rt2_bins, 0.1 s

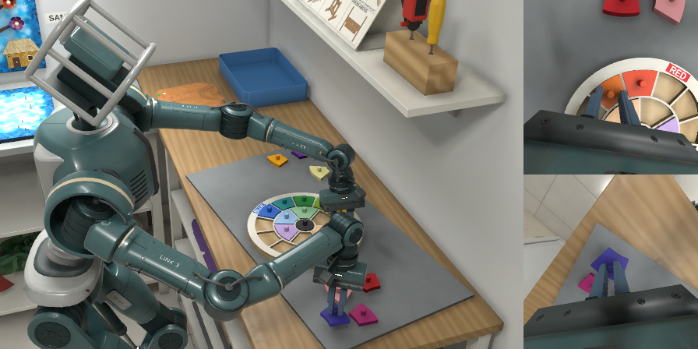R 568 -220 71, -4 -12 -99, -95 32 0, 11. L 632 82 49, 5 -27 -96, -99 -17 0, 28. Base. Camera 322 -1344 1179, 5 83 -55, 100 -6 1

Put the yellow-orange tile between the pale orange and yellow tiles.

0 124 139 131 130 130 147 254 127 131 133 129 128 126 189 128 128 128
